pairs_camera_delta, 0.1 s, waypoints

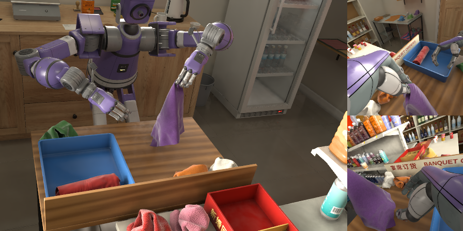R -189 -24 1382, 59 35 73, 53 51 -67, 35, tips 15 22 124, 21 72 125, 4 72 126, -13 72 122. L 24 -131 1386, -48 70 52, 22 -48 85, 0, tips 14 -40 125, 22 -51 126, 4 -48 126, -13 -47 121. Base. Camera 927, 16 -84 -52

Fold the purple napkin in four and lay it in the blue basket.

R: position x=+0 y=+0 z=+0 rotation rx=-0.1 ry=-0.1 rz=+0.1 grip=+1 thumb thumb_x=+0 thumb_y=+0 thumb_z=+0 index index_x=+1 index_y=+1 index_z=+0 middle middle_x=+0 middle_y=+0 middle_z=-1 ring ring_x=+0 ring_y=+0 ring_z=-1 | L: position x=+0 y=+0 z=+0 thumb thumb_x=+3 thumb_y=-21 thumb_z=-9 index index_x=-2 index_y=+14 index_z=-6 middle middle_x=+0 middle_y=+5 middle_z=-3 ring ring_x=+0 ring_y=+0 ring_z=+0 | base forward=+0 left=+0 turn_left=+0.0
